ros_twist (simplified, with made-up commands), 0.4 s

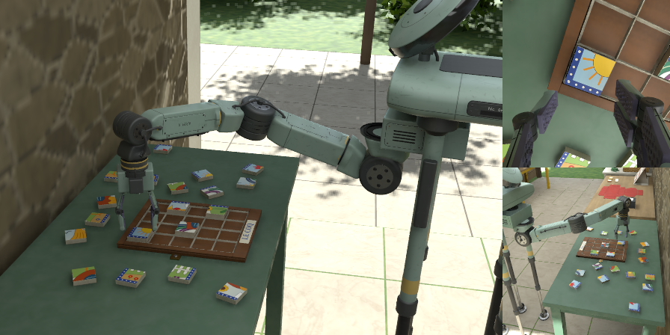R 756 361 908, 0 0 -100, -86 -51 0, 63. Base. Camera 56 1573 1676, 29 -86 -41, -94 -33 2

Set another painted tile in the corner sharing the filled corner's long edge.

twist: {linear: {x: -0.033, y: 0.082, z: 0.004}, angular: {x: 0.00, y: 0.00, z: 1.50}}
gripper: {position: 0.064}
cmd_vel: {linear: {x: 0.000, y: 0.000}, angular: {z: 0.000}}
